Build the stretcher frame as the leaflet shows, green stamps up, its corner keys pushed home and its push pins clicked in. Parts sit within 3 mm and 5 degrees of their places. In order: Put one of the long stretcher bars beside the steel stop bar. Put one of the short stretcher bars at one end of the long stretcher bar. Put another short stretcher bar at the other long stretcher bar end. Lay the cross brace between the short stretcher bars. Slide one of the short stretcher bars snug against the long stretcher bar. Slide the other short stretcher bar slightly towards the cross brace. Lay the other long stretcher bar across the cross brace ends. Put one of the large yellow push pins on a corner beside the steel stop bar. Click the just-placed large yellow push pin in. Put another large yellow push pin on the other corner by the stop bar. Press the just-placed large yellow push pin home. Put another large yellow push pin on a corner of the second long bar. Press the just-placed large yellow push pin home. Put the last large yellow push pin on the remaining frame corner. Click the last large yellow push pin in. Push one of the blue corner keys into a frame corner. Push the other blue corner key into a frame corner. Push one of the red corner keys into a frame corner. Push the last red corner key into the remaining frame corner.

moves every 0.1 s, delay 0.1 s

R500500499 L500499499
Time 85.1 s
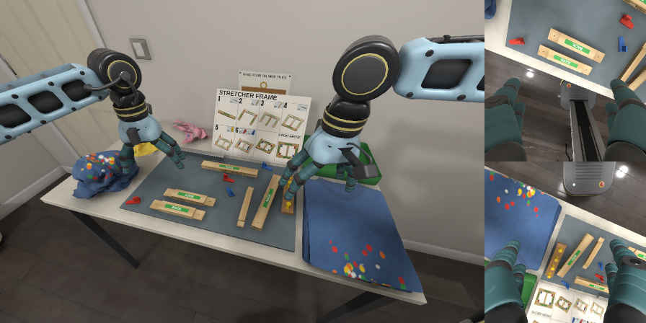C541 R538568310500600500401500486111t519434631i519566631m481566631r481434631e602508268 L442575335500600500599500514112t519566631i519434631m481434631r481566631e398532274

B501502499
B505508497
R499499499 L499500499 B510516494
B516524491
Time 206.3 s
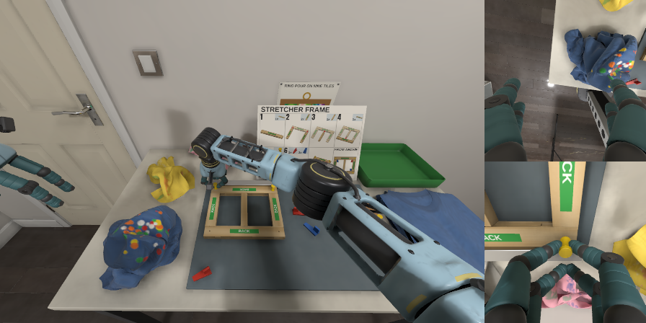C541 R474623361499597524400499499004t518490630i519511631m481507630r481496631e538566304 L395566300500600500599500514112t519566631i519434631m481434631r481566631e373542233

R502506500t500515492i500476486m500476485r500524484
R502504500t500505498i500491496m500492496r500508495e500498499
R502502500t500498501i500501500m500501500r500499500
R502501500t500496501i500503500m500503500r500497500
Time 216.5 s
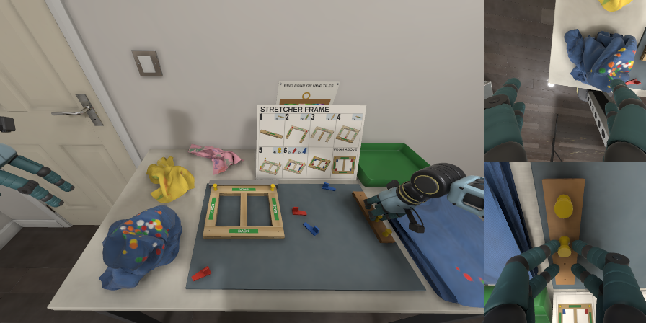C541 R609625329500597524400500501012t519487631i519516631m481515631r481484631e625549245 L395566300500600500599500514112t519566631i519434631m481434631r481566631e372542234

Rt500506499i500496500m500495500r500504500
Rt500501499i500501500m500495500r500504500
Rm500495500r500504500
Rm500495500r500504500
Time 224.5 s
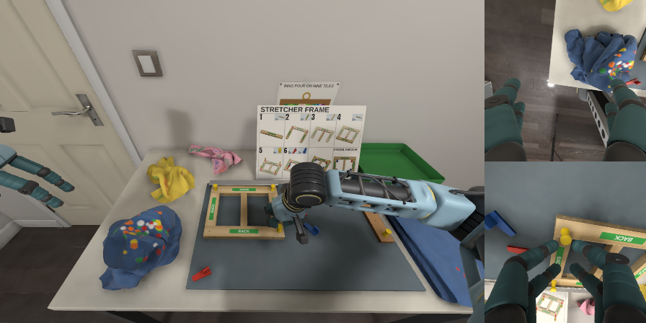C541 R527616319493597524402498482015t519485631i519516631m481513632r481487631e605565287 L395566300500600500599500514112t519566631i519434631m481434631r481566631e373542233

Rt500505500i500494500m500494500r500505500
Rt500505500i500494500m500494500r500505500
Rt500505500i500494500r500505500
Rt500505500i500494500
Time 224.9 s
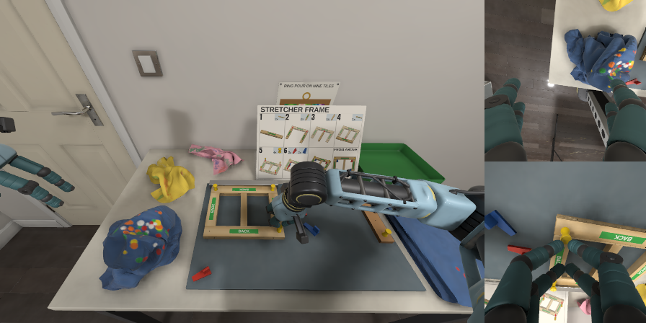C541 R527616319493597524402498482002t519492631i519510632m481507632r481492631e605565287 L395566300500600500599500514112t519566631i519434631m481434631r481566631e373542233

R500501500t500504498i500492497m500491496r500508497
R499504500t500518490i500473484m500471482r500528483
R499507501t500523485i500465474m500464473r500536473
R501508501t500517491i500474484m500473482r500528482
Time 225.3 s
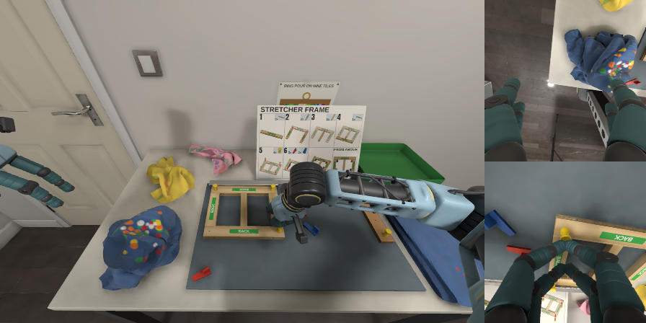C541 R527617319493597524402498482000t519496630i519506631m481505631r481495631e605565287 L395566300500600500599500514112t519566631i519434631m481434631r481566631e373542233

R502509501t500509495i500484491m500482490r500518490
R503512501t500522486i500466474m500465472r500535472
R503512501t500533471i500454449m500453446r500547446
R503511501t500535468i500453443m500452439r500548439
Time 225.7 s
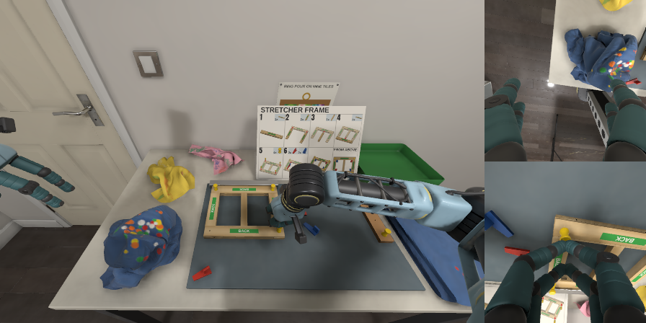C541 R527619320493597524402498482000t519496629i519505630m481505631r481495631e605566288 L395566300500600500599500514112t519566631i519434631m481434631r481566631e373542234

Rt500535468i500453444m500452440r500548440
Rt500535469i500453445
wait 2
R502503500
R501499499
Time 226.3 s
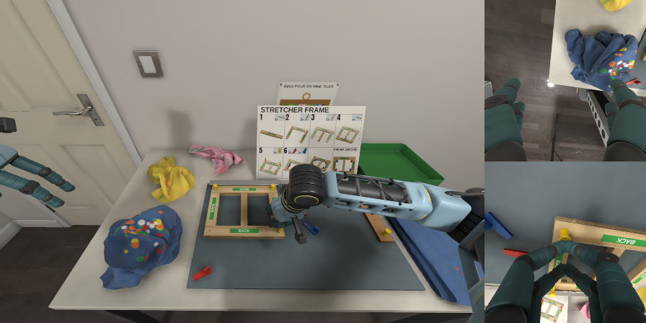C541 R527619320493597523402497482000t519497629i519505630m481504631r481496631e605567287 L395566300500600500599500514112t519566631i519434631m481434631r481566631e373542234

R501494499
R502489499t499532472i500455449m500454445r500546445
R510489498501501500500t500522482i500463466m500463463r500537463
R520493497t500500497i500490491m500490490r500510490
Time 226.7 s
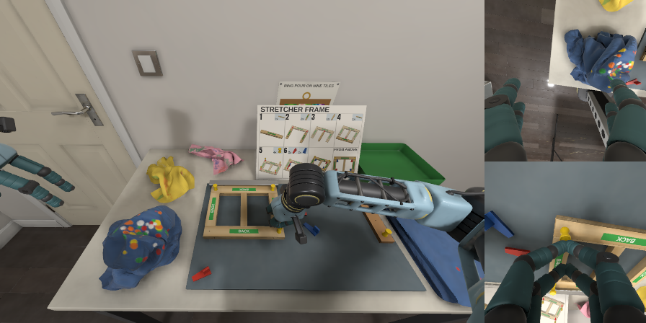C541 R527617319493597524402498482000t519497629i519505630m481504631r481496631e605566287 L395566300500600500599500514112t519566631i519434631m481434631r481566631e373542233

R536498497500502500500t500482503i500514501m500515500r500485500
R550499498500503500500t500482503i500519502m500519501r500481501
R561500498500504500500i500517503
R566500498500505499500m500509501r500491501
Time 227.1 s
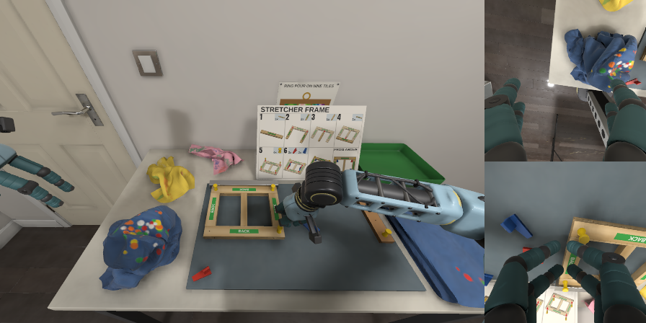C541 R537616319493597524401497484014t519483630i519513630m481514630r481486630e612563279 L395566300500600500599500514112t519566631i519434631m481434631r481566631e373542233

R568500498500505499500t500499500i500503500
R568499497500505499500m500499500r500500501
R568499497500504499500t500501500i500499500m500499500r500501500
R568500497500504499500
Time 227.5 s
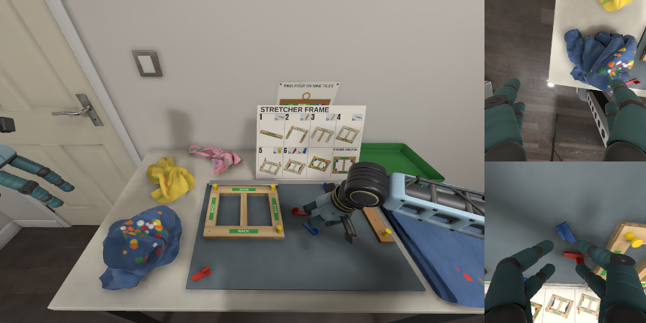C541 R559616319495597524401497489028t519478631i519522631m481522631r481477631e622554259 L395566300500600500599500514112t519566631i519434631m481434631r481566631e373542234

R568500498500505499500t500501500m500499500e506481452
R568499498500505499500t500501500i500499500r500501500e502486458
R568499498500505499500
R567499497500505499500t500501500i500499500m500499500r500501500
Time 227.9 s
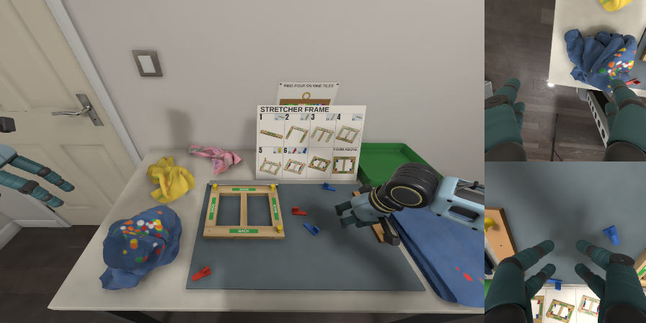C541 R582616318496597524400498494026t519479631i519521631m481521631r481478631e625547242 L395566300500600500599500514112t519566631i519434631m481434631r481566631e373542234

R563500497500504498500r500501500
R557501497500504498500
R542505498
R527508498500502499500
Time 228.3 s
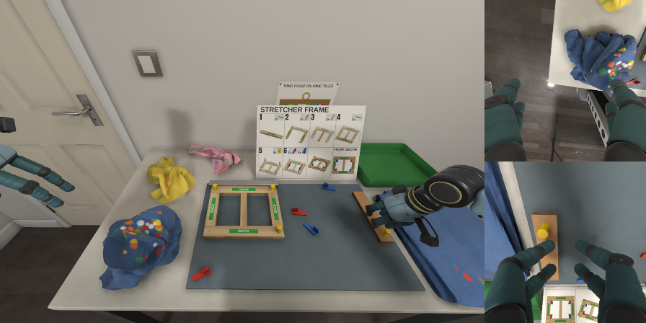C541 R603616318498597524400499499024t519480631i519520631m481520631r481479631e624544233 L395566300500600500599500514112t519566631i519434631m481434631r481566631e372542234

R513507498
hold
R502501499
hold
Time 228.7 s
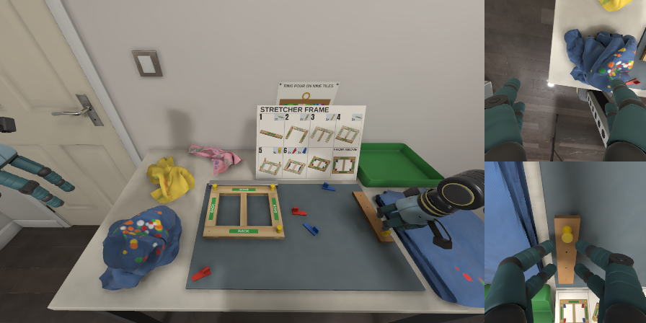C541 R610618317499597524400499500024t519480631i519520631m481520631r481480631e624543232 L395566300500600500599500514112t519566631i519434631m481434631r481566631e372542234

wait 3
R499499499
R498499500
hold
hold
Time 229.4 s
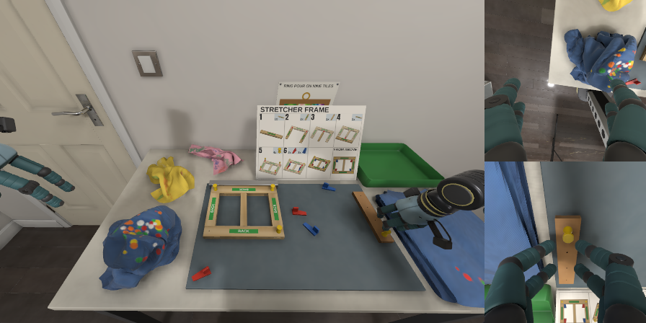C541 R610619317500597524400500501024t519480631i519520631m481520631r481480631e624543232 L395566300500600500599500514112t519566631i519434631m481434631r481566631e372542234

hold
R498508499
R496515498
R497519498
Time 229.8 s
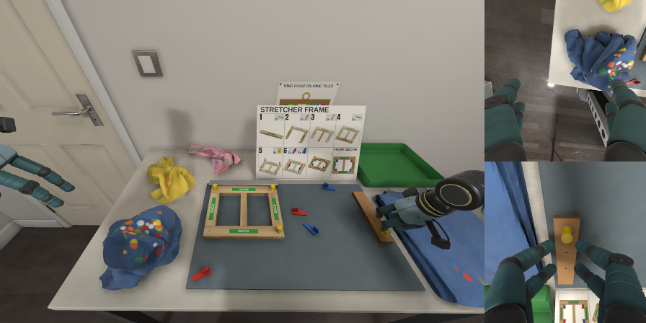C541 R610620317500597524400499501024t519480631i519520631m481520631r481480631e624543232 L395566300500600500599500514112t519566631i519434631m481434631r481566631e372542234

R498518498
R499513499
hold
hold
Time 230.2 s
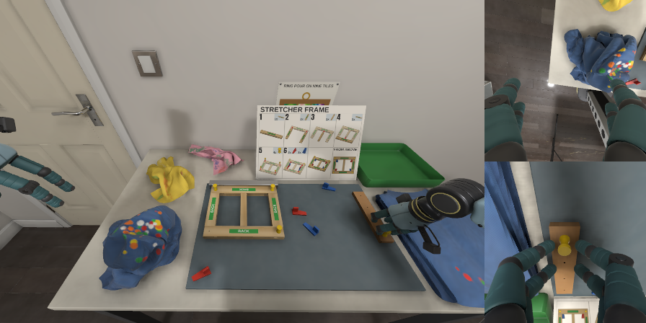C541 R609625317500597524400500500024t519480631i519520631m481520631r481480631e625544234 L395566300500600500599500514112t519566631i519434631m481434631r481566631e372542234

Rt500504500i500496500m500496500r500504500
hold
Rt500504500i500495500m500496500r500504500
Rt500504500i500495500m500496500r500504500
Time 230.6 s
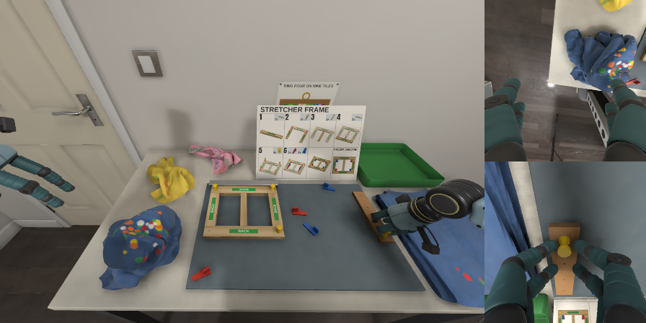C541 R609626317500597524400500501018t519483631i519517631m481517631r481483631e625544235 L395566300500600500599500514112t519566631i519434631m481434631r481566631e372542234

Rt500504500i500496500m500496500r500504500
Rt500504500i500496500m500496500r500504500
Rt500504500i500496500m500496500r500504500
Rt500504500i500496500m500496500r500504500
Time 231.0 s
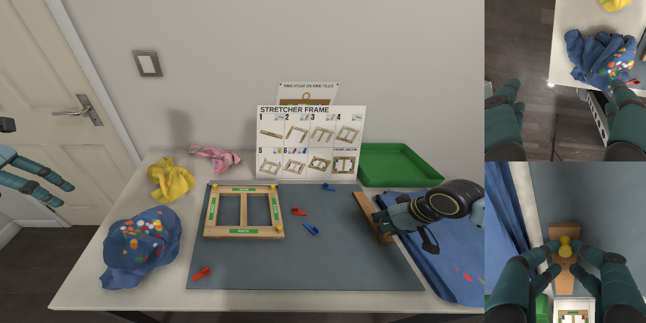C541 R609626317500597524400500501009t519488631i519513631m481513631r481487631e625544235 L395566300500600500599500514112t519566631i519434631m481434631r481566631e372542234

Rt500499500i500501500m500496500r500504500
Ri500501500m500496500r500504500
Rm500496501r500504501
Rm500496500r500504500
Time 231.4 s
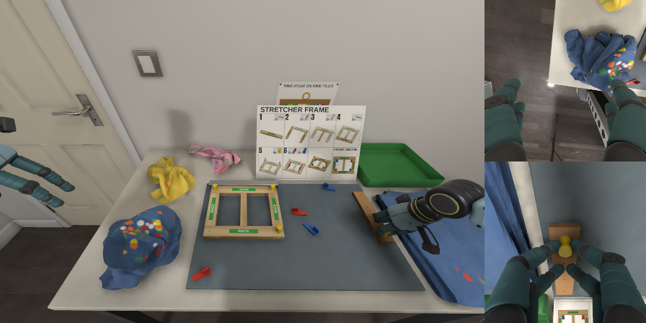C541 R609626317500597524400500501009t519487631i519513631m481508631r481492631e625544235 L395566300500600500599500514112t519566631i519434631m481434631r481566631e372542234

Rt500502499i500496499m500498499r500502499
Rt500506498i500491497m500493496r500507496
Rt500504500i500495500m500497500r500503500
Rt500501500i500497499m500496499r500504499
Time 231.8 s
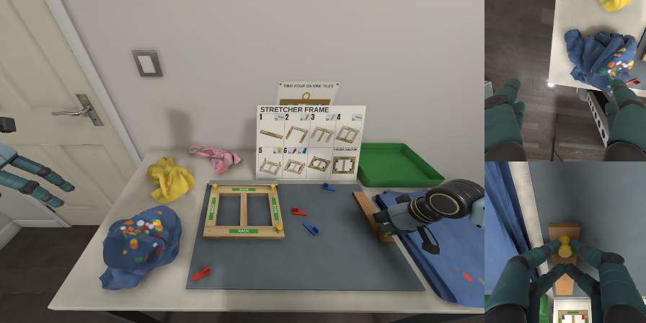C541 R609626317500597524400500501006t519489630i519511631m481506631r481494631e625544235 L395566300500600500599500514112t519566631i519434631m481434631r481566631e372542234

Rt500504498i500492496m500491496r500509496
Rt500507496i500487493m500487493r500514493
Ri500488494
Rt500508497m500487494
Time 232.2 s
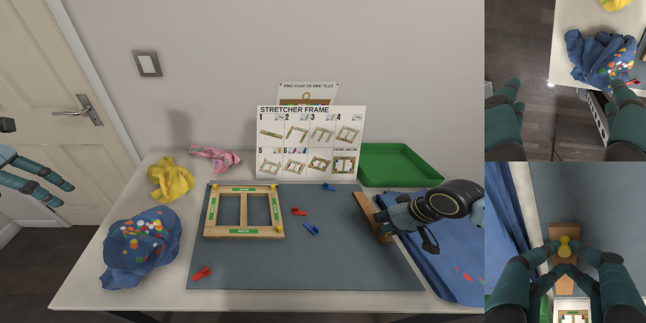C541 R609626317500597524400500501005t519489630i519510630m481506631r481494631e625544234 L395566300500600500599500514112t519566631i519434631m481434631r481566631e372542234

hold
hold
R500492499
R500484499
R500471499e499500491
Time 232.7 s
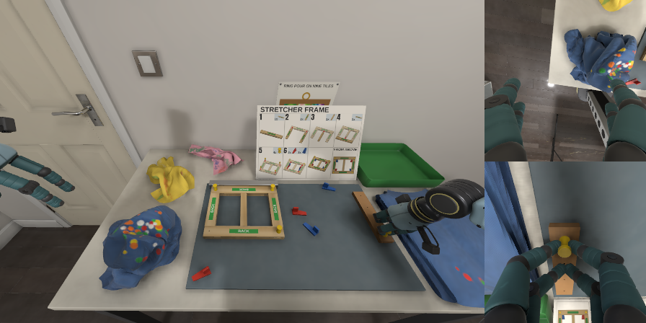C541 R609625317500597524400500501005t519489630i519510630m481505631r481494631e625544234 L395566300500600500599500514112t519566631i519434631m481434631r481566631e372542234

R499460499e499501488
R495455499500499500500
R488455499500498500500
R471461499499495500500
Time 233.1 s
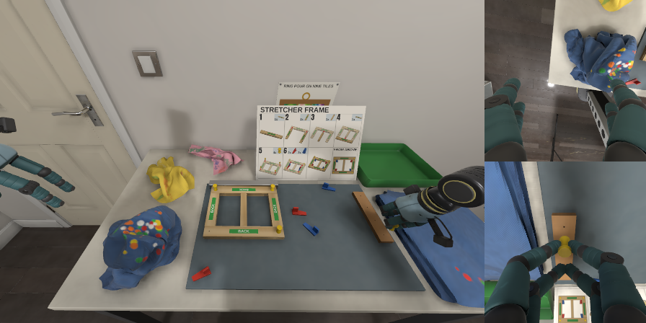C541 R608614317500597525400500500005t519489630i519510630m481505631r481494631e624544231 L395566300500600500599500514112t519566631i519434631m481434631r481566631e372542234

R454469499499491500500
R440478500500488500500
R433485500500487500500
R430491499500487501500
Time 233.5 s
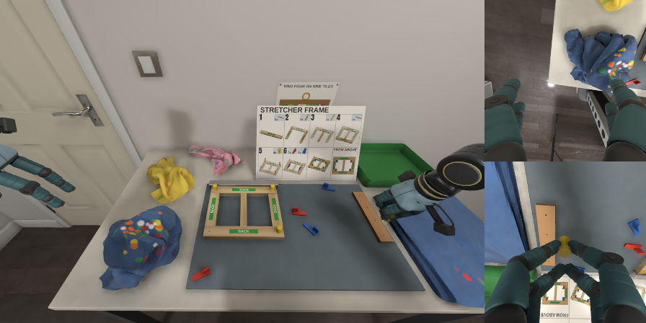C541 R596603317498597524400500492005t519489630i519510630m481505631r481494631e625544233 L395566300500600500599500514112t519566631i519434631m481434631r481566631e372542234

R429495499500486501500
R429497499500486501500
R429499499500486501500
R429499499500486501500
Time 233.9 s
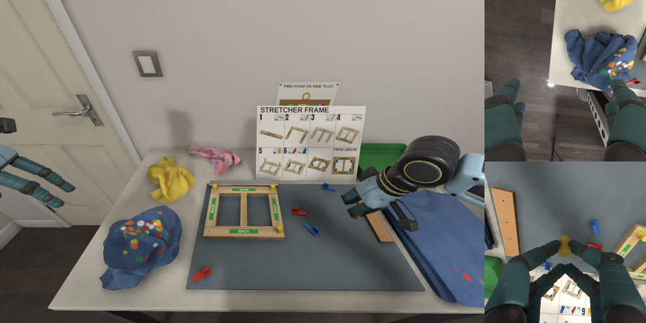C541 R572600318495597523403500477005t519489630i519510630m481505631r481494631e625548247 L395566300500600500599500514112t519566631i519434631m481434631r481566631e372542234

R428499499500486501500
R429499499500486501500
R429500499500487501500e466520565
R429500499500487501500e459515563
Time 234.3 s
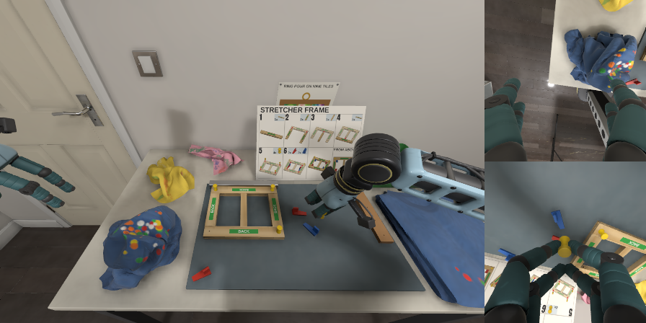C541 R548600318491597522408500461005t519489630i519510630m481505631r481494631e619556268 L395566300500600500599500514112t519566631i519434631m481434631r481566631e373542234

R429500499501486501500e452514559
R429499499501486500500e447512555
R429499499501486501500
R429499499500486501500
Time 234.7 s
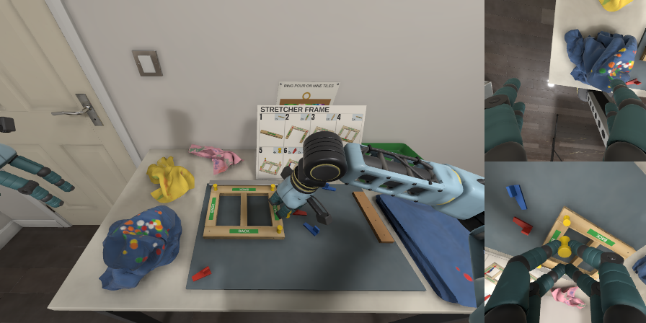C541 R524600318488597520415500448005t519489630i519510630m481505631r481494631e604560289 L395566300500600500599500514112t519566631i519434631m481434631r481566631e373542233

R429500499500486501500
R429500499500486501500
R429502499501487501500
R430505499501487501500
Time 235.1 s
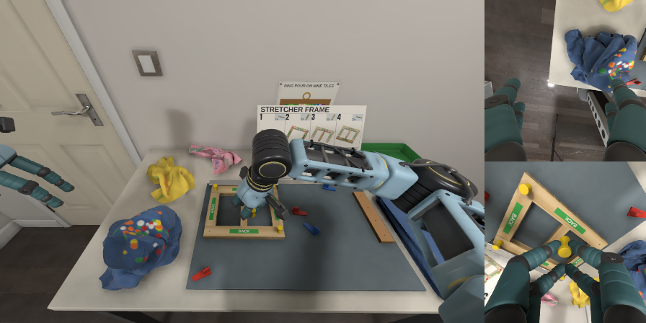C541 R500600318485597517424500435004t519489630i519510630m481505631r481494631e583562302 L395566300500600500599500514112t519566631i519434631m481434631r481566631e373542233

R432509500501487501500
R440515500501488501500
R452523500500490501500
R470532500
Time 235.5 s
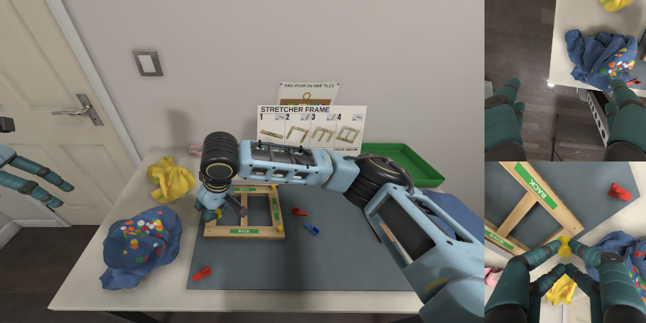C541 R477603318483597515435500424004t519489630i519510630m481505631r481494631e562563307 L395566300500600500599500514112t519566631i519434631m481434631r481566631e373542233

R486540500e491514497
R497538500501499502500
R501531500
R502519500
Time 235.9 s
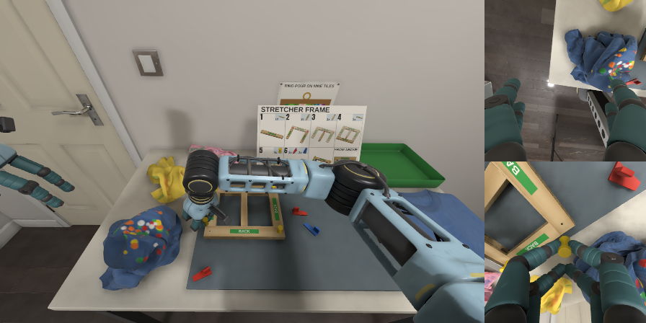C541 R469614318482597514439500421004t519489630i519510630m481505631r481494631e556567307 L395566300500600500599500514112t519566631i519434631m481434631r481566631e373542233

hold
R501503500
hold
hold
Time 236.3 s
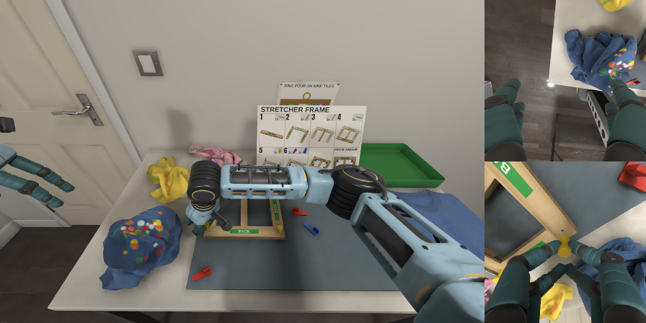C541 R469619318481597515439500421004t519489630i519510630m481505631r481494631e556570306 L395566300500600500599500514112t519566631i519434631m481434631r481566631e373542233

hold
hold
hold
R503499499
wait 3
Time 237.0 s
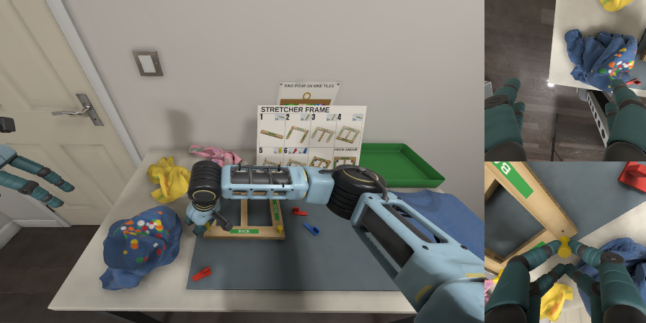C541 R470619318480597515439500421004t519489630i519510630m481505631r481494631e557570306 L395566300500600500599500514112t519566631i519434631m481434631r481566631e373542233

hold
R502503500
R503507500
R503508500
R502507500
